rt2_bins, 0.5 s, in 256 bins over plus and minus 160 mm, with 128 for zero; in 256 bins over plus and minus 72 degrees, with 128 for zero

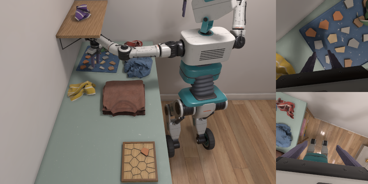R 371 -29 374, 0 0 -100, 0 -100 0, 128. L 339 749 51, 9 9 -99, 75 -66 0, 51. Base. Camera -1158 735 1060, 73 -16 -67, -22 -98 0

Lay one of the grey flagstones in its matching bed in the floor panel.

0 128 128 128 128 128 128 0 136 147 121 128 128 128 154 128 128 128
